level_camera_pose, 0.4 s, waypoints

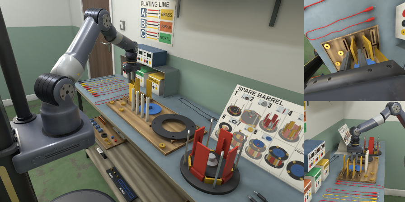R -119 455 1201, 0 100 1, 79 0 61, 22. Base. Camera 605, 2 45 89, 100 -4 0
R470614550500600501579500561022 B500500500

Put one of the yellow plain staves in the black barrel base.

R470614550500600500579500561000
